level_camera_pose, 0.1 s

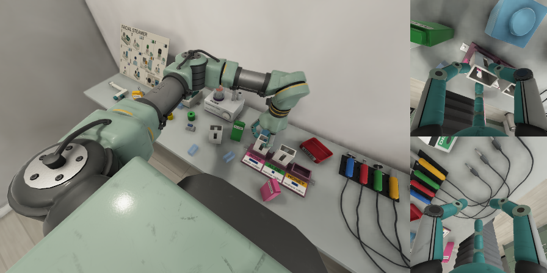R 688 402 1, 0 100 0, -39 0 -92, 48, tips 0 -32 147, 28 16 147, -28 16 147. L 232 488 344, 1 100 0, 90 -1 43, 39, tips 0 29 146, 24 -12 146, -24 -12 146. Base. Camera 602, 0 81 59, 100 0 0
R672601250500600500461500408048t500500500i500500500m500500500 L558622336501600500590499543039t500500500i500500500m500500500 B500500500

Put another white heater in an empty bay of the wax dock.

L558622336501600500590499543046t500504500i504498500m496498500
